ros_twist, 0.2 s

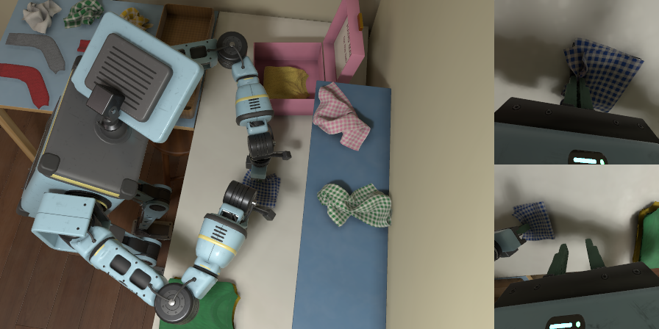R 480 -107 944, 0 11 -99, 0 -99 -11, 34. L 510 93 797, 2 -7 -100, -1 -100 7, 3. Base. Camera 578 -639 2399, -7 43 -90, 99 13 -1

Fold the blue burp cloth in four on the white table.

right_twist: {linear: {x: 0.000, y: 0.000, z: 0.000}, angular: {x: 0.00, y: 0.00, z: 0.00}}
right_gripper: {position: 0.034}
left_twist: {linear: {x: 0.001, y: 0.002, z: 0.001}, angular: {x: 0.00, y: 0.00, z: 0.00}}
left_gripper: {position: 0.004}
cmd_vel: {linear: {x: 0.000, y: 0.000}, angular: {z: 0.00}}
